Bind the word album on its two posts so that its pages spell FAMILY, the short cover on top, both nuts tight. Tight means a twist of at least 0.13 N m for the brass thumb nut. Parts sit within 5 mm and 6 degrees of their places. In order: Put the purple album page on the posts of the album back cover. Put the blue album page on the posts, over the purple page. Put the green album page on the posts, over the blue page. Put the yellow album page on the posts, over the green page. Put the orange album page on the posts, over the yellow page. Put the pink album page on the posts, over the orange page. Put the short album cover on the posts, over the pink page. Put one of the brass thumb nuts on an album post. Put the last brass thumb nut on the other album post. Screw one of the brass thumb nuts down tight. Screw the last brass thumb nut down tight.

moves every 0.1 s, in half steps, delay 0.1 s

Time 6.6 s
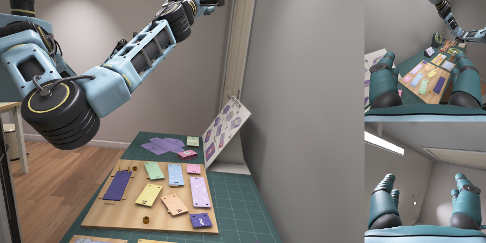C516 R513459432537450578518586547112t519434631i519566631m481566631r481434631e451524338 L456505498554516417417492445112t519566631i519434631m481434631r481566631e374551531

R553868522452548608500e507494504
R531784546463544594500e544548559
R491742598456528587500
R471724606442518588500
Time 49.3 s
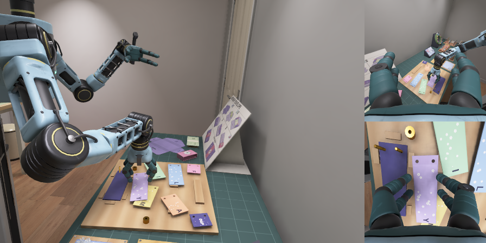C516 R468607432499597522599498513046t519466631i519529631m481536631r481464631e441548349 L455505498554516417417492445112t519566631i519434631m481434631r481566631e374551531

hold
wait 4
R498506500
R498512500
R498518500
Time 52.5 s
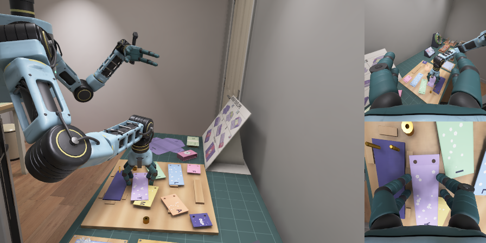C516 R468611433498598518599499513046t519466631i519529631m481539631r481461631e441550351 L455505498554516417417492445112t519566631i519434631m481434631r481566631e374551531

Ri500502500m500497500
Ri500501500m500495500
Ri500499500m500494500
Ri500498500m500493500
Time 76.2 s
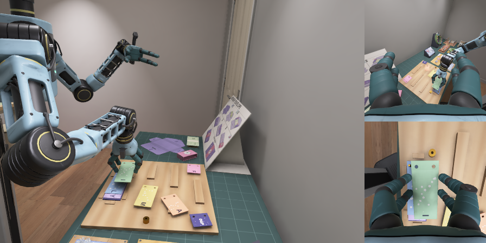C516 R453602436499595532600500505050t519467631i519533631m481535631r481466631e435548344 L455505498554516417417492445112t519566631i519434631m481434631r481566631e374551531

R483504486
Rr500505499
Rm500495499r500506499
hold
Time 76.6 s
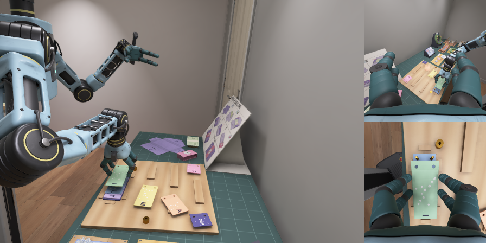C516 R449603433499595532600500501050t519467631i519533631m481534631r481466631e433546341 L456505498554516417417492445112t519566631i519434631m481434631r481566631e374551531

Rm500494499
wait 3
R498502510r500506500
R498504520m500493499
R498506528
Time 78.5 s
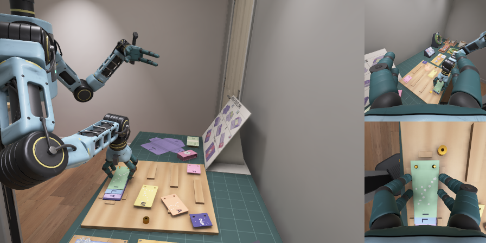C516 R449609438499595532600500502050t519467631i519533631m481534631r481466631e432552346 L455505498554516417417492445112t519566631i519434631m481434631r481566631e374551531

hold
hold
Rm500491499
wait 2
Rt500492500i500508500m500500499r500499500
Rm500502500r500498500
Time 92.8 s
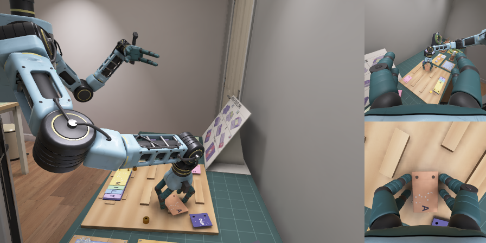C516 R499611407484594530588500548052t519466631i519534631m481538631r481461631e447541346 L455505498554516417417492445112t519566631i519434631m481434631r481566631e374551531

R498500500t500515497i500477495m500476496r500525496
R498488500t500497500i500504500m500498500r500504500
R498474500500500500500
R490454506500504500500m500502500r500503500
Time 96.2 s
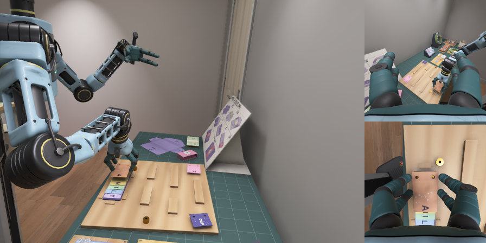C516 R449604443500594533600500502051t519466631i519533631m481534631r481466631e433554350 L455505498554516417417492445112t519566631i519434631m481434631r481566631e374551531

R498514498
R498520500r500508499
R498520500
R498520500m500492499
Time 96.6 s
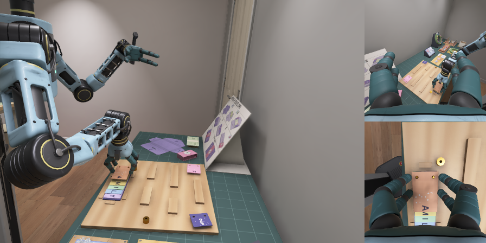C516 R449607443500594533600500502051t519466631i519533631m481534631r481466631e432554350 L455505498554516417417492445112t519566631i519434631m481434631r481566631e374551531

Rm500492500
hold
hold
Rm500492499
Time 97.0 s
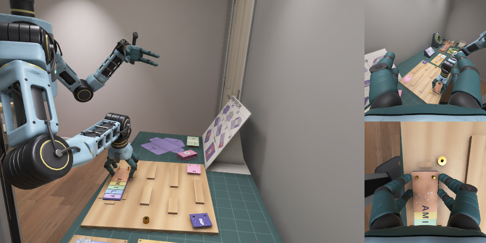C516 R449609443500594533600500502051t519466631i519533631m481534631r481466631e432555350 L455505498554516417417492445112t519566631i519434631m481434631r481566631e374551531

Rr500509499
hold
Rt500492500i500508500m500501499r500499500
Rm500503499r500498500
Rm500504499r500497500
Rm500504500r500496500
Rm500504500r500495500
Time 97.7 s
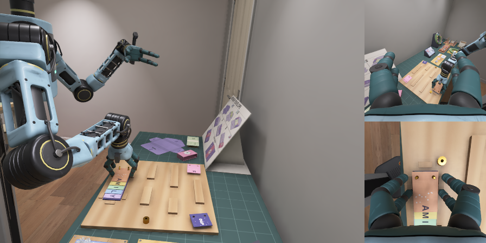C516 R449609443500594533600500502065t519459631i519540631m481537631r481464631e432555350 L455505498554516417417492445112t519566631i519434631m481434631r481566631e374551531

Rm500504500r500495500
hold
hold
R498494500
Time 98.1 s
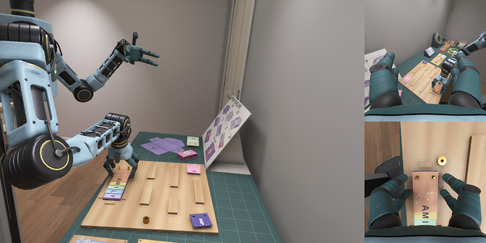C516 R449609443500594533600500502066t519459631i519541631m481541631r481459631e432555350 L455505498554516417417492445112t519566631i519434631m481434631r481566631e374551531

R498482500
R504468501500502500500
R515454505
R538452512
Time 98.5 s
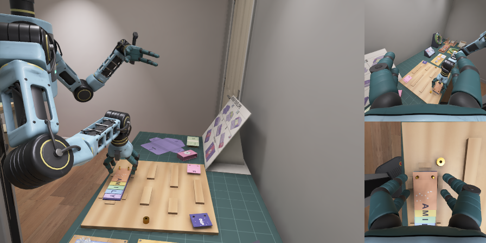C516 R449606443500594533600500502066t519459631i519541631m481541631r481459631e432554350 L455505498554516417417492445112t519566631i519434631m481434631r481566631e374551531

R571462524502502500500
R599476532
R618488540502504500500
R628494542
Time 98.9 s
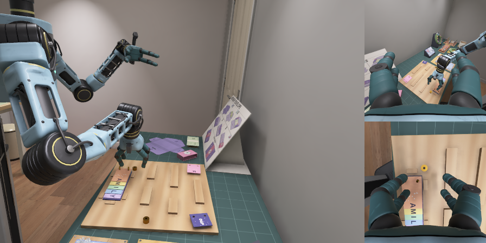C516 R461600447500594534600500501066t519459631i519541631m481541631r481459631e437555355 L455505498554516417417492445112t519566631i519434631m481434631r481566631e374551531

R630496543
R632496543502504498500
R632496543
R631498545502504498500
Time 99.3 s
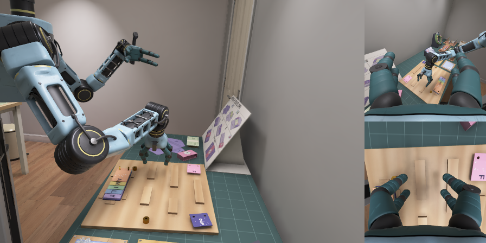C516 R482600455500594534600501499066t519459631i519541631m481541631r481459631e445555367 L456505498554516417417492445112t519566631i519434631m481434631r481566631e374551531

R632502543500504498500
R628506542500504498500
R622512541
R607516536
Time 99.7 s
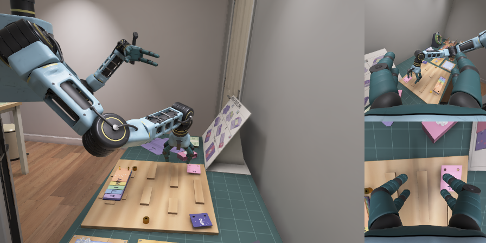C516 R504600462500594535600502497066t519459631i519541631m481541631r481459631e454550382 L456505498554516417417492445112t519566631i519434631m481434631r481566631e374551531

R586520527501502496500
R559518519
R535514510
R518508504500502498500
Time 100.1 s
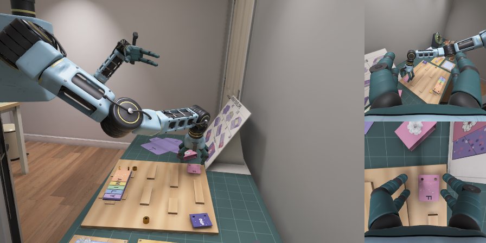C516 R518603467500594535600501496066t519459631i519541631m481541631r481459631e460543397 L456505498554516417417492445112t519566631i519434631m481434631r481566631e374551531

hold
hold
hold
hold
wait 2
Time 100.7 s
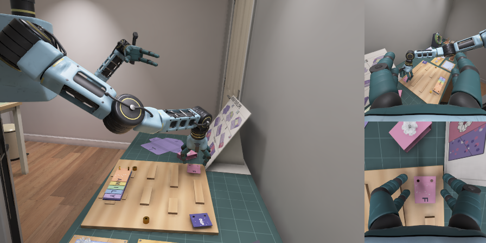C516 R519604468501594535600501496066t519459631i519541631m481541631r481459631e460541400 L455505498554516417417492445112t519566631i519434631m481434631r481566631e374551531

hold
R497508497
R497520497500500498500
R496530499
R496532499
R496526499
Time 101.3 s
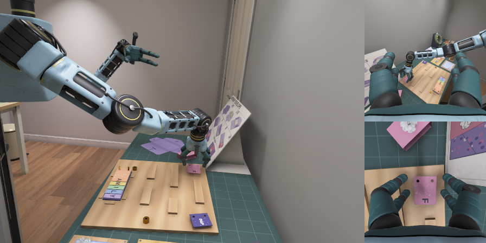C516 R519607468501593535600500496066t519459631i519541631m481541631r481459631e460542400 L455505498554516417417492445112t519566631i519434631m481434631r481566631e374551531

R496518499
hold
R498502498
hold
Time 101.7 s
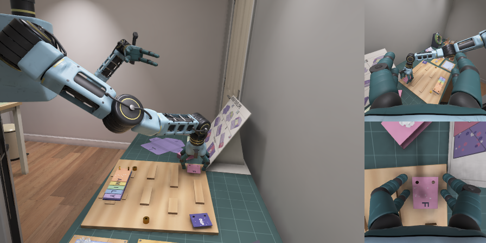C516 R519611468502593536600500496066t519459631i519541631m481541631r481459631e459541402 L455505498554516417417492445112t519566631i519434631m481434631r481566631e374551531

hold
hold
Rt500506500i500495500m500494500r500505500
hold
Ri500495500
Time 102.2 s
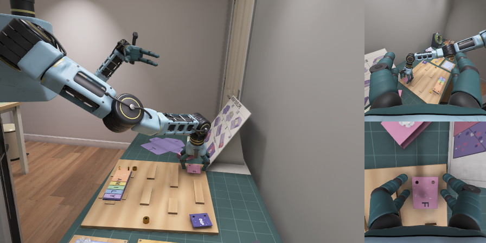C516 R519611468501593536600500496065t519460631i519541631m481541631r481458631e460541402 L455505498554516417417492445112t519566631i519434631m481434631r481566631e374551531

Rt500504500i500495500m500495500r500505500
Rm500495500r500505500
Rt500501500i500499500m500499500r500502500
Rt500506499i500490498m500489499r500511499
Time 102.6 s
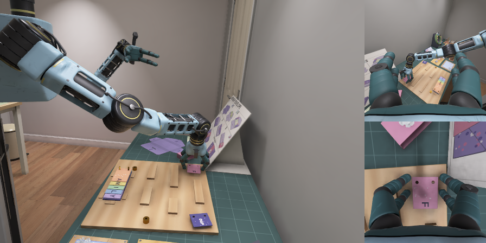C516 R519611468502593536600500496052t519466631i519534631m481537631r481460631e459541402 L455505498554516417417492445112t519566631i519434631m481434631r481566631e374551531

Rt500513498i500480496m500479497r500522497
Rt500518496i500473493m500471494r500530494
Rt500495501i500507501m500501501r500503501
Ri500515503
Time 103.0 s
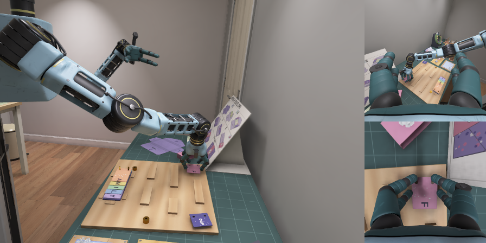C516 R519611468502593535600500496019t519480628i519515627m481532631r481465631e459541402 L455505498554516417417492445112t519566631i519434631m481434631r481566631e374551531

Rr500503501
hold
hold
R497496497r500504500
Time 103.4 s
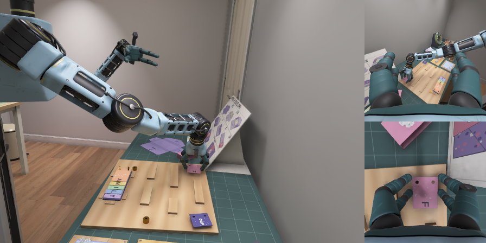C516 R519610468502593535600500496049t519467631i519532631m481534631r481465631e460541402 L455505498554516417417492445112t519566631i519434631m481434631r481566631e374551531

R497482497
R493464496
R481446492
R459444483500498500500m500497499e495522438
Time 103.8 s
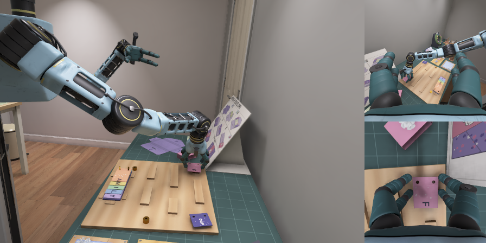C516 R519607468502593535600500496050t519467631i519533631m481536632r481466631e460542400 L456505498554516417417492445112t519566631i519434631m481434631r481566631e374551531

R427456470e482536414
R398472459500496500500m500496499r500504499e468544401
R377486453e455546396
R368496451500496502500m500495500e449538397
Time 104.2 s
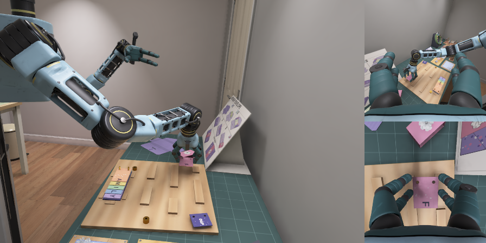C516 R508601463502593535600499497050t519467631i519533631m481535631r481466631e457547387 L455505498554516417417492445112t519566631i519434631m481434631r481566631e374551531

R362500449
R362500449500496502500
R362500447m500495500
R362500447500496502500m500494500
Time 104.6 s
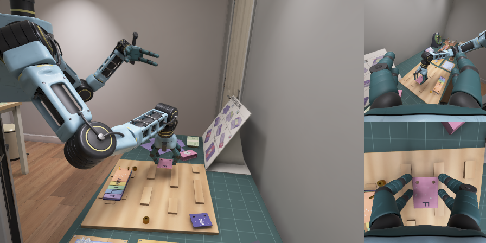C516 R486600455502594535600499498050t519467631i519533631m481535631r481466631e449553371 L455505498554516417417492445112t519566631i519434631m481434631r481566631e374551531

R362502447499496504500m500494499
R366504450
R373508452502496502500m500494499
R390510460502496502500
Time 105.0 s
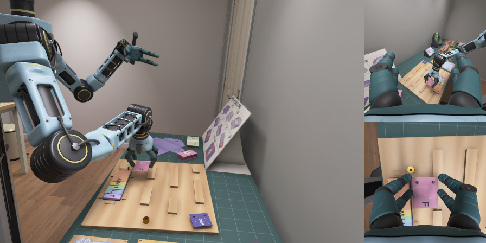C516 R465601446501594535600499500050t519467631i519533631m481534631r481466631e440554356 L455505498554516417417492445112t519566631i519434631m481434631r481566631e374551531

R409510466r500505500
R436510476
R458508485m500494499
Rr500506499
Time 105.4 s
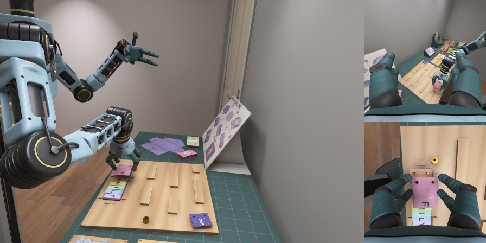C516 R451602441500593536600500501050t519467631i519533631m481534631r481465631e433552347 L455505498554516417417492445112t519566631i519434631m481434631r481566631e374551531

R491502496
Rr500507499
hold
hold
Rm500494500
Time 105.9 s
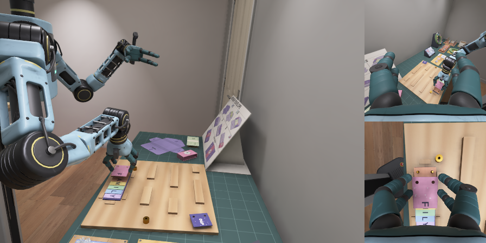C516 R449603440499593536600500501050t519467631i519533631m481534631r481466631e432552346 L456505498554516417417492445112t519566631i519434631m481434631r481566631e374551531

Rr500507499
Rm500493500
Rr500508499
Rm500493499
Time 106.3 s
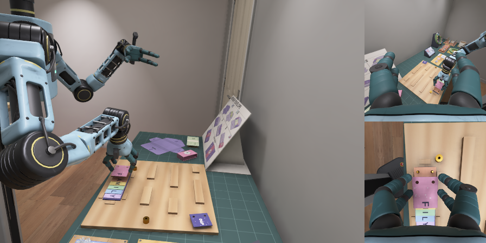C516 R449603440499593536600500501050t519467631i519533631m481534631r481466631e432552346 L455505498554516417417492445112t519566631i519434631m481434631r481566631e374551531

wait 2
R498500510
R497502522
R497504530m500492499
R497504530
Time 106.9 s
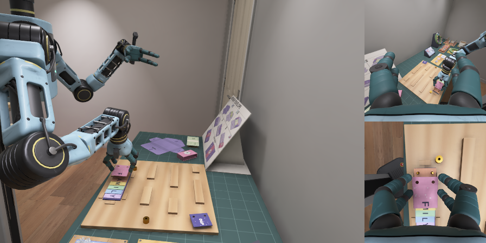C516 R449603442499593536600500501050t519467631i519533631m481534631r481466631e432553347 L455505498554516417417492445112t519566631i519434631m481434631r481566631e374551531

R497504522
R497506512r500508500
R499506506
R500508502
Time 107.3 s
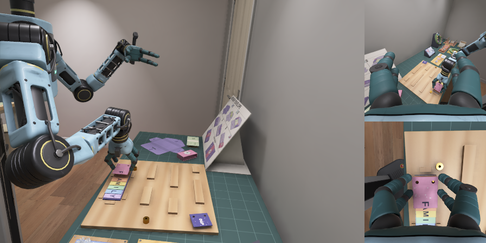C516 R449604446499593536600500501050t519467631i519533631m481534631r481466631e432555352 L455505498554516417417492445112t519566631i519434631m481434631r481566631e374551531

R500512500m500492498r500509499
R498516498
R498518498
R498516498
